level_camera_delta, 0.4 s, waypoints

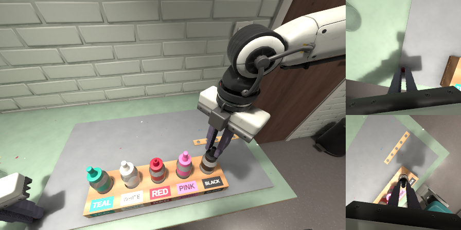R 115 326 205, 0 100 0, 65 0 -76, 19. L -393 463 76, 0 100 0, 86 0 50, 12. Base. Camera 489, 0 69 72, 100 0 0

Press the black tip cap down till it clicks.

R500487500 L500500500500500500488 B500500500
